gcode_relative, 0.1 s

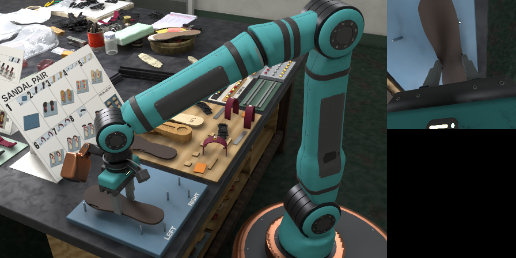R 488 379 72, 0 0 -100, 2 100 0, 45. Camera -9 988 805, 36 -75 -55, -90 -43 -1

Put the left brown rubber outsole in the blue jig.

G91 G1 X0.0 Y-0.4 Z-2.6 A0.0 B0.0 C0.0 S38.8
